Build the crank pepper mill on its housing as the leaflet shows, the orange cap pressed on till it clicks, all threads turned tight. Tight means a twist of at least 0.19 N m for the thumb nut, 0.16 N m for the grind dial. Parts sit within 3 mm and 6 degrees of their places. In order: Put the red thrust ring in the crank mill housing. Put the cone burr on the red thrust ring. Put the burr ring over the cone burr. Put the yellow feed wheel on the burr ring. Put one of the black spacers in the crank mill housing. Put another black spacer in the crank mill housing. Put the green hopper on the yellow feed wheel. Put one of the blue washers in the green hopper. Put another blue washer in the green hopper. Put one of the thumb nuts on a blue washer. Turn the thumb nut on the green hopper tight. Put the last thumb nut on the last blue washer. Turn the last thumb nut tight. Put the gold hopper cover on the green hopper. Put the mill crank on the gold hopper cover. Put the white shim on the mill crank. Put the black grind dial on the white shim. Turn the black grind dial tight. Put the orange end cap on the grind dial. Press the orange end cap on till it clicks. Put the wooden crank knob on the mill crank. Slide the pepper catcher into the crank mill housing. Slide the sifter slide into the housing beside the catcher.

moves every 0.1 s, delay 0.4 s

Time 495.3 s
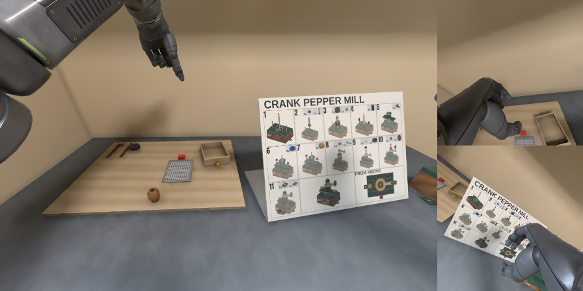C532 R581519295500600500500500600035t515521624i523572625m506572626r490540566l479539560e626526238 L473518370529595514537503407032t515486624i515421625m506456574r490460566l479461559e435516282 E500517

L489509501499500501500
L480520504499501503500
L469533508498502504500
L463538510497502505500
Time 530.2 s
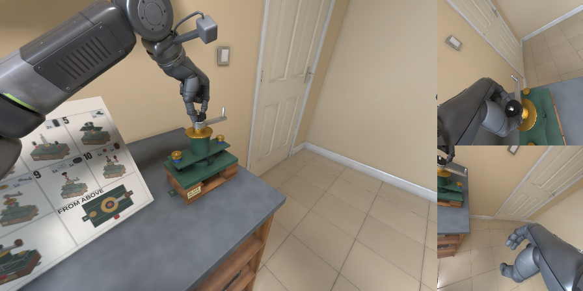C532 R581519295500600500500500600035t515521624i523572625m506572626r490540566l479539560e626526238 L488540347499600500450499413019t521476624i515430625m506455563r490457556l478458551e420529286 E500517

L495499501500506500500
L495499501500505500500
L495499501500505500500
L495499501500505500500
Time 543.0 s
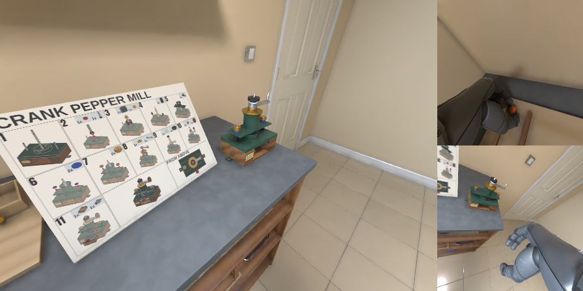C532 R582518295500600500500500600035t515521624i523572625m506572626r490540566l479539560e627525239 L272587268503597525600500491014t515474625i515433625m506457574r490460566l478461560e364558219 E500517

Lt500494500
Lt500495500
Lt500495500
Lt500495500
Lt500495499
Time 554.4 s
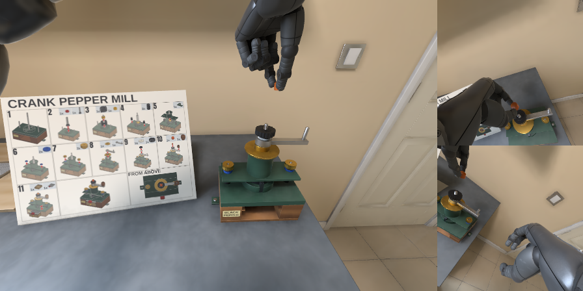C532 R581518295500600500500500600035t515521624i523572625m506572626r490540566l479539560e626525238 L527516321525597507527500404000t515460624i515435625m507455565r490457558l479458552e452501270 E500517

L496519498504499502500
L497510499
hold
hold
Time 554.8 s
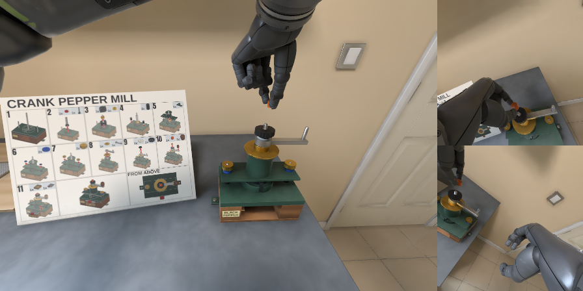C532 R581518294500600500500500600035t515521624i523572625m506572626r490540566l479539560e626525238 L524527321521597514528508404000t515460624i515435625m507455565r490457558l479458552e446504273 E500517

hold
hold
hold
L498498499
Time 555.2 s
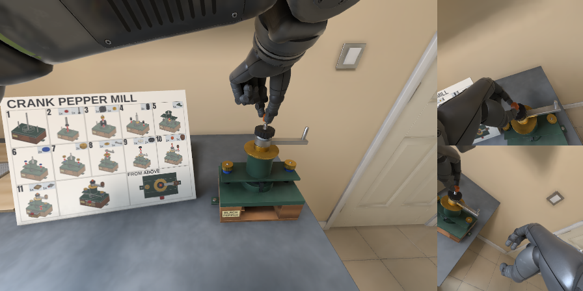C532 R581518294500600500500500600035t515521624i523572625m506572626r490540566l479539560e626525238 L524531321519597517529511405000t515460624i515435625m507455565r490457558l479458552e445504273 E500517

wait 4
L499501498e502498498
L500503498499500501500t499496499i501506499l500501501
L499504498
L499503499
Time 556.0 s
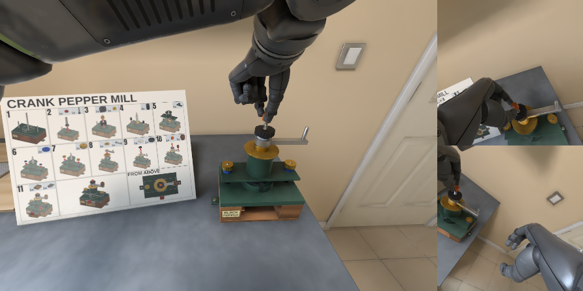C532 R581518294500600500500500600035t515521624i523572625m506572626r490540566l479539560e626525238 L523531321519597517529511405000t515460624i515435625m507455565r490457558l479458552e445504273 E500517

L498502499t501494498
L499502499
L499503499
L499504499
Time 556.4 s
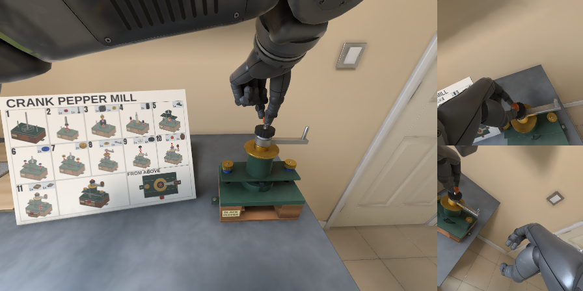C532 R581518294500600500500500600035t515521624i523572625m506572626r490540566l479539560e626525238 L524532321518597516529510405000t514460624i515436625m507455565r490457558l479459553e445504273 E500517

hold
hold
L499499498
hold
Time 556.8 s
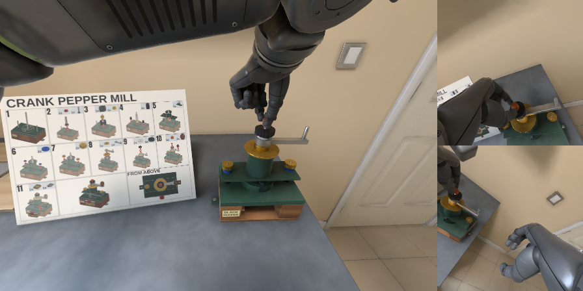C532 R581518294500600500500500600035t515521624i523572625m506572626r490540566l479539560e626525238 L524534321518597516529510405000t515460624i515435625m507455565r490457558l479459553e445504273 E500517

hold
L499499499t500498499i500503499
Lt500501500i500501500
Li500499500
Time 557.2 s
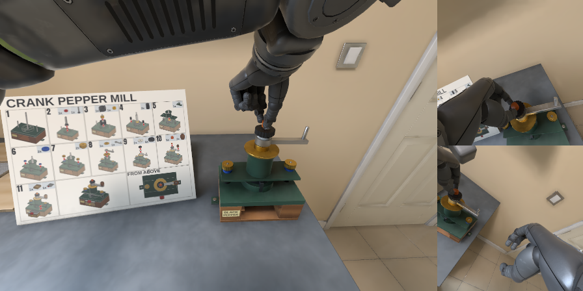C532 R581518294500600500500500600035t515521624i523572625m506572626r490540566l479539560e626525238 L524534321519597516529510405000t515459624i515435625m507455565r490457558l479459553e445504273 E500517

Lt500501500i500498500
Lt500502500i500498500
Lt500503500i500497500
Lt500511500i500495500m500501503r500501502l500500502
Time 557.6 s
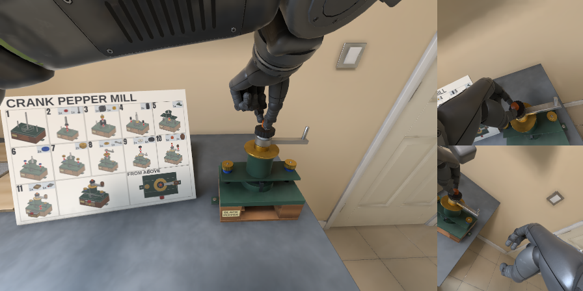C532 R581518294500600500500500600035t515521624i523572625m506572626r490540566l479539560e626525238 L524534321519597516529510405001t515461624i515435626m507455565r490457558l479459553e445504273 E500517

Lt500511500i500498500m500501505r500502504
Li500501500m500500506r500500504
Li500503500m500500506r500499503l500500502
L499495499m500500502r500500502
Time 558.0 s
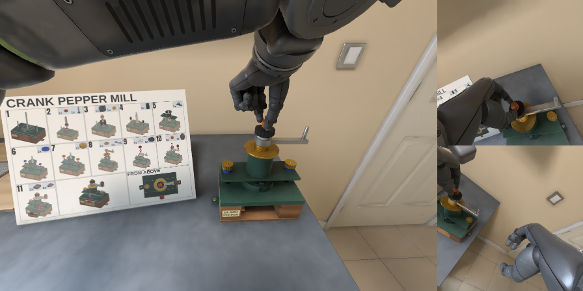C532 R581518294500600500500500600035t515521624i523572625m506572626r490540566l479539560e626525238 L524534321519597516529510405007t515465624i515431626m507456565r490458559l478459553e445504273 E500517

L499488499m500500502r500500502
L499481499m499500502l500500502
L499477498r500500502
L498480498
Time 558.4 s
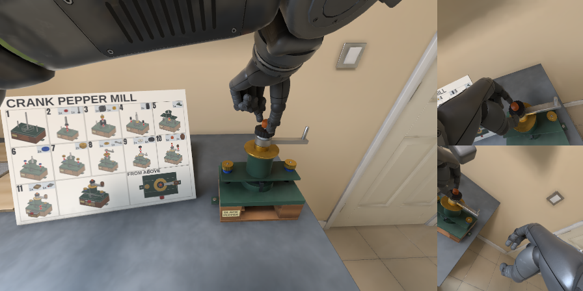C532 R581518294500600500500500600035t515521624i523572625m506572626r490540566l479539560e626525238 L524534321518597516529510405014t515473624i515432626m507456572r490458563l478459556e445504273 E500517

L499488499m500500501r500501501l500501501
hold
Lr500501501
Ll501501501
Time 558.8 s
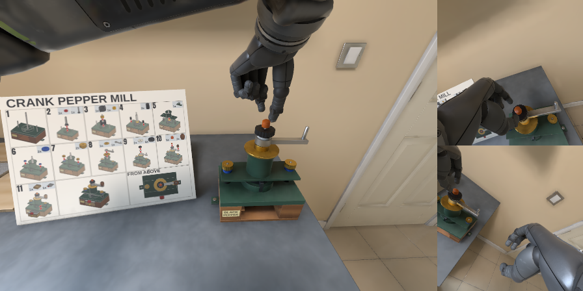C532 R581518294500600500500500600035t515521624i523572625m506572626r490540566l479539560e626525238 L524526321519597516529510405014t515473624i515432626m506457574r490459565l478459558e447502272 E500517

hold
Lt515496501i500489501m500500502r500500501
Lt540477492i501465497m498488532r500502514l501502505
Lt550457477i506439483m497445551r496477546l497493528
Lt537442461i507442475m495401530r492426548l487458544
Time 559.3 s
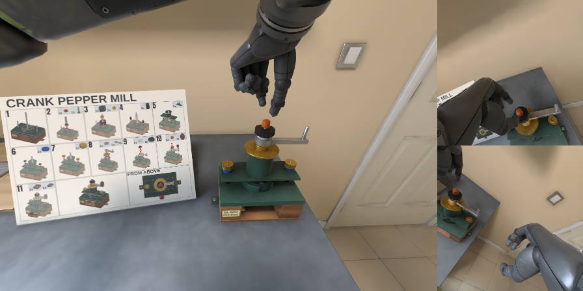C532 R581518294500600500500500600035t515521624i523572625m506572626r490540566l479539560e626525238 L524526321519597516529510405014t515473624i515432626m506457574r490460566l478461559e447502271 E500517

Lt504441455i509462477m500402496r492396514l479422524
Lt487460469i507483485m502441476l482428501
Lt487482487i505492492l495454482
Lt492496499m501495494r500490491l501488491
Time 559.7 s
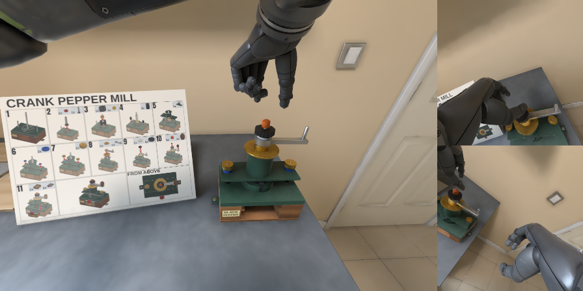C532 R581518294500600500500500600035t515521624i523572625m506572626r490540566l479539560e626525238 L524526321519597516529510405018t552454618i516398623m504445607r490461585l481462568e447502271 E500517

L499500499t497499500l501494494
L500505501503502502500t499500501l500496496
L501511504506503505500t498499500
L502518507510505508500t499500500e501501501
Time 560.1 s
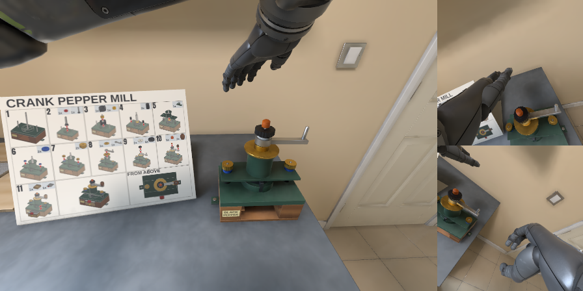C532 R581518294500600500500500600035t515521624i523572625m506572626r490540566l479539560e626525238 L524526321519597516529510405028t558397574i526359599m504349604r482358601l459384592e447502271 E500517

L504523508513507510500t500500499e502501501
L504525510514508511500t500500499
L504526510514508511500
L503526511514507510500
